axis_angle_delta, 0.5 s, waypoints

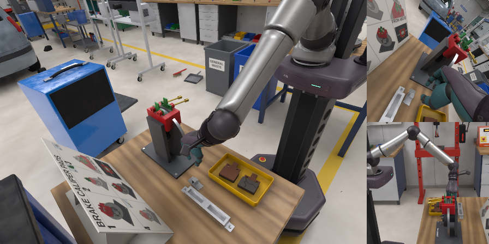R 651 -23 934, 0 0 -100, 6 -100 0, 13, tips 15 27 124, 15 66 126, 6 44 74, -10 40 66, -21 39 59. Base. Camera 905 360 1450, -42 -68 -61, -81 58 -10

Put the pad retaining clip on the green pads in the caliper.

position: -0.1 -0.1 -10.2; rotation: 0.32 -0.07 -0.94 1.3; thumb: 0.0 0.0 0.1; index: 0.0 0.0 0.0; middle: 0.0 0.0 0.1; ring: 0.0 0.0 0.0; little: 0.0 0.0 0.0
base: 0.0 0.0 0.0
